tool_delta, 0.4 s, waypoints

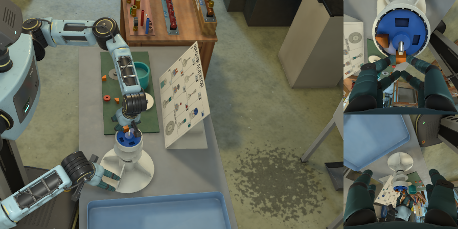R -105 1175 637, 16 91 39, -93 0 38, 112, tips 19 -66 131, 19 66 131, -19 66 131, -19 -66 131. L -33 1242 901, -15 94 30, -89 0 -46, 15, tips 19 16 131, 19 -16 131, -19 -7 127, -19 6 127. Base. Camera 1516, 9 79 61, 99 -12 0

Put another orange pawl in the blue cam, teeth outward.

R499500500500500500500m500500500 L505499511500499501486t500492497i500513495m500503498r500497498 B500500500
